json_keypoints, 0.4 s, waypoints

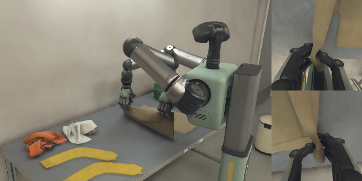R 649 -166 78, 0 0 -100, 34 94 0, 3, tips 0 -6 142, 23 8 145, 0 14 147, -23 8 145. L 297 -47 163, 0 -1 -100, -25 -97 1, 1, tips 0 6 143, 23 -6 145, 0 -13 147, -23 -4 144. Base. Camera -264 1267 814, 48 -81 -34, -86 -51 2
{"right": {"points": [648.5, -166.5, 198.4, 645.0, -176.8, 78.3, 652.5, -155.5, 78.4], "thumb": [0.0, -6.2, 142.2], "index": [23.0, 7.5, 144.7], "middle": [0.0, 14.1, 146.9], "ring": [-23.0, 7.6, 144.9]}, "left": {"points": [296.9, -45.4, 282.9, 294.3, -56.9, 163.0, 299.7, -36.3, 162.8], "thumb": [0.0, 5.6, 142.5], "index": [23.0, -5.7, 145.1], "middle": [0.0, -13.3, 147.2], "ring": [-23.0, -3.8, 143.9]}, "base": [0.0, 0.0, 0.000]}

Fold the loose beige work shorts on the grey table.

{"right": {"points": [647.9, -169.7, 202.8, 644.7, -179.2, 82.8, 651.4, -160.4, 82.8], "thumb": [0.0, 1.9, 138.1], "index": [23.0, 3.8, 143.7], "middle": [0.0, 5.0, 143.2], "ring": [-23.0, 3.5, 143.9]}, "left": {"points": [294.6, -55.6, 291.3, 292.1, -66.6, 171.4, 297.1, -47.3, 171.2], "thumb": [0.0, -3.2, 138.3], "index": [23.0, -2.5, 143.9], "middle": [0.0, -1.3, 143.1], "ring": [-23.0, -1.8, 143.9]}, "base": [-0.1, -0.4, 0.000]}
